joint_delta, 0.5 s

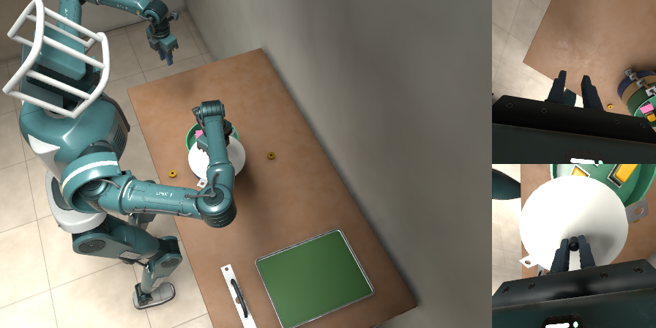R joints 100 39 -97 116 -83 86 -44, 390 -122 220, 0 0 -100, 87 50 0, 17. L joints 121 75 -119 122 -82 87 -111, 364 326 227, 0 0 -100, 41 -91 0, 28. Torso joints 410. Base. Camera 184 -908 1435, 19 50 -85, 93 -38 -1

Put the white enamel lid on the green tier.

R482367523411500504336484 L500501500500500500500500
